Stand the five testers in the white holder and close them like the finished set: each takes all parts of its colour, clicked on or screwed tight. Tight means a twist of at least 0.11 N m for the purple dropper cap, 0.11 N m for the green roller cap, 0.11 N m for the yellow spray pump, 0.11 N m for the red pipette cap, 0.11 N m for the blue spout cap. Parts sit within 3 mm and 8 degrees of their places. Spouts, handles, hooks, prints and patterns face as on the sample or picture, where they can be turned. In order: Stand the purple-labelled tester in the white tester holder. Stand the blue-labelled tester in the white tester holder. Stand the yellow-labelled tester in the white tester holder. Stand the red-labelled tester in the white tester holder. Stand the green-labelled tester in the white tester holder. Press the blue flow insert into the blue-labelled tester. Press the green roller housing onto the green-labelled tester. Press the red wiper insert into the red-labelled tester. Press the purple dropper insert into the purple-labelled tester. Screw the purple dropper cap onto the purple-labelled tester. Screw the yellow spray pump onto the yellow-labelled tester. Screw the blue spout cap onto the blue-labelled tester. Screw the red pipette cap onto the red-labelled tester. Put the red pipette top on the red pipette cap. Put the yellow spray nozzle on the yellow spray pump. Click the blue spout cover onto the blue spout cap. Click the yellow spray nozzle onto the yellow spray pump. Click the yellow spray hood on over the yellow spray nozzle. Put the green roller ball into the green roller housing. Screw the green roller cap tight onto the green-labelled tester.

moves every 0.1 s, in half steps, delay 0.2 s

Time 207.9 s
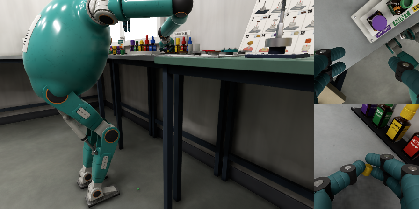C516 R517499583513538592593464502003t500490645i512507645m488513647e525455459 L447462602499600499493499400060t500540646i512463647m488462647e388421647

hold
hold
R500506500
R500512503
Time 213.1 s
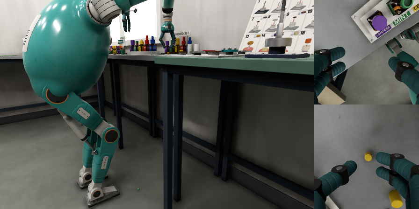C516 R518493586500600500597499526026t500477646i512520647m488521647e512418512 L446462602499600499493499400060t500540646i512463647m488462647e389421647

R506516492t500503500i500498500m500498500
R511532485t500507498i500495499m500494499
R510538490t500502500i500498500m500498500
R505532496t500509497i500493498m500493498
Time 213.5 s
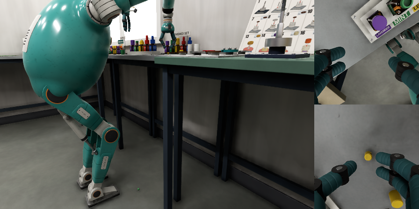C516 R519494585500600500597500526025t500478645i512520647m488520647e512419512 L446462602499600499493499400060t500540646i512463647m488462647e389421647

R500524500t500498501i500501500m500501500e500504503
R498516501t500502501i500497501m500497501
R498510501t500501502i500498501m500497501
Rt500503501
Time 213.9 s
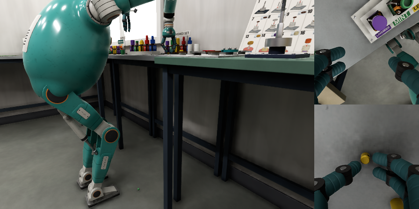C516 R520501583500600500597500526013t500485644i512515645m488515646e514422511 L447462602499600499493499400060t500540646i512463647m488462647e388421647

R502502499t500505500i500495500m500494500
Rt500506500i500495500m500495500
Rt500506500i500495500m500495500
Rt500500499i500500499m500494500
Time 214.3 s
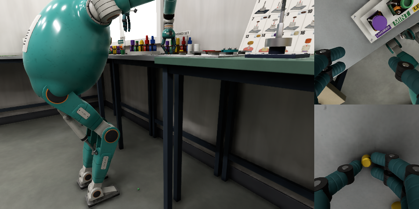C516 R520502584500600500597500526010t500486646i512514647m488512647e514422512 L447462602499600499493499400060t500540646i512463647m488462647e389421647

R500502500t500502499i500497499m500499500
Rt500512494i500489495m500493496
Rt500523489i500482492m500486492
Rt500528484i500476489m500481489
